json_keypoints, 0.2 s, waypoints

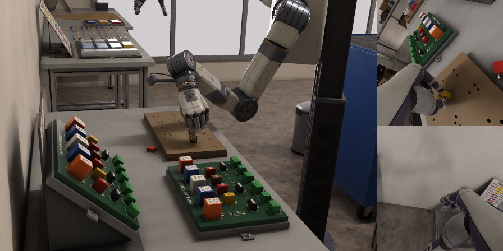R 614 -64 327, 0 0 -100, 100 0 0, 96, tips 15 -12 123, 21 106 124, 4 106 125, -13 107 122, -28 104 102. L 337 525 42, -15 -7 -99, 38 -92 0, 2, tips 15 -35 126, 16 -59 127, 6 -43 74, -10 -40 66, -22 -39 59. Base. Camera 149 1815 554, 14 -93 -35, -99 -17 4
{"right": {"points": [613.8, -64.1, 447.2, 555.7, -64.0, 327.2, 671.7, -64.1, 327.2], "thumb": [14.9, -12.0, 123.1], "index": [21.1, 105.6, 124.2], "middle": [3.9, 106.3, 125.3], "ring": [-12.5, 106.7, 121.6], "little": [-28.1, 104.4, 102.2]}, "left": {"points": [355.1, 532.8, 160.7, 340.7, 514.7, 42.5, 332.5, 534.6, 42.4], "thumb": [14.8, -34.9, 125.5], "index": [15.6, -59.5, 126.8], "middle": [6.2, -43.3, 74.0], "ring": [-9.8, -40.3, 66.0], "little": [-21.6, -39.1, 59.5]}, "base": [0.0, 0.0, 0.000]}

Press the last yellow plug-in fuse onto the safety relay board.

{"right": {"points": [614.3, -63.1, 447.2, 556.2, -63.0, 327.3, 672.2, -63.1, 327.2]}, "left": {"points": [355.0, 533.0, 160.7, 340.3, 515.6, 42.5, 332.6, 534.0, 42.4], "thumb": [16.3, -47.4, 120.4], "index": [18.1, -47.5, 121.6], "middle": [6.2, -43.3, 71.5], "ring": [-9.8, -40.3, 63.5], "little": [-20.6, -39.1, 57.5]}, "base": [0.1, -0.1, 0.000]}
